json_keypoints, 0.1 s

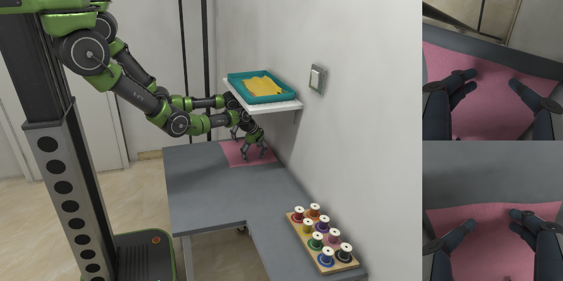R 678 31 29, 0 0 -100, -100 0 0, 52, tips 0 -35 146, 12 34 147, -12 34 147. L 682 232 29, -1 0 -100, 99 17 -1, 50, tips 0 35 146, 12 -33 147, -12 -33 147. Base. Camera 263 -1042 777, 17 85 -50, 98 -21 -3
{"right": {"points": [678.2, 30.7, 148.6, 714.1, 30.8, 28.6, 642.0, 31.2, 28.7], "thumb": [0.0, -35.4, 145.5], "index": [11.5, 33.8, 147.1], "middle": [-11.5, 33.7, 146.8]}, "left": {"points": [683.5, 232.5, 148.5, 717.1, 238.2, 28.2, 647.8, 226.4, 28.9], "thumb": [0.0, 34.6, 146.1], "index": [11.5, -32.7, 146.8], "middle": [-11.5, -32.7, 147.0]}, "base": [0.0, 0.0, 0.000]}

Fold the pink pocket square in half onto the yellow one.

{"right": {"points": [678.3, 30.6, 148.6, 722.9, 30.7, 28.6, 633.5, 31.1, 28.6], "thumb": [0.0, -44.1, 145.4], "index": [11.5, 43.0, 146.9], "middle": [-11.5, 42.8, 146.6]}, "left": {"points": [683.7, 231.9, 149.5, 730.3, 239.9, 29.0, 634.9, 223.5, 29.9], "thumb": [0.0, 47.4, 145.6], "index": [11.5, -46.3, 146.7], "middle": [-11.5, -46.8, 146.8]}, "base": [0.0, -0.1, 0.000]}
